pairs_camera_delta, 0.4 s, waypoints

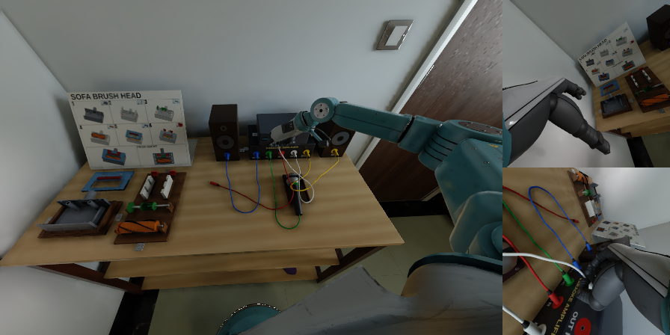R 101 -85 654, -4 31 95, -100 6 -6, 1, tips 18 35 105, 18 59 107, 6 43 71. L -478 23 133, 0 68 73, 39 67 -62, 96, tips 15 12 123, 21 -106 124, 4 -106 125. Base. Head -23 47. Camera 531, 0 -68 -73

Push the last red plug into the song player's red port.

R: position x=+0 y=+0 z=-2 rotation rx=-0.1 ry=+0.0 rz=+0.0 grip=+9 thumb thumb_x=+0 thumb_y=-6 thumb_z=+1 index index_x=+0 index_y=+6 index_z=+0 middle middle_x=+0 middle_y=+0 middle_z=+3 | L: position x=+0 y=+0 z=+0 | base forward=+0 left=+0 turn_left=+0.0 | head pan=+0.2 tilt=+0.0
